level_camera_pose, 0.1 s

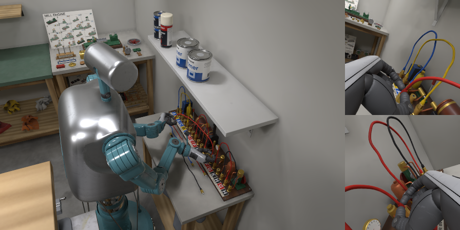R 251 1055 919, 87 30 40, 41 1 -91, 0, tips 18 36 106, 19 56 108, 6 45 63. L 49 1014 1148, 84 42 35, 38 0 -92, 0, tips 18 -35 106, 19 -55 108, 7 -45 63. Base. Camera 1131, 2 65 76, 100 -3 0
R563764480587530540541501409000t500500500i500500500m500500500 L512754537584542535538500408000t500500500i500500500m500500500 B500500500

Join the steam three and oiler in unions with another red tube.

R562765480587527541541505409000t501504499i501496498 Lt501497499i501504498
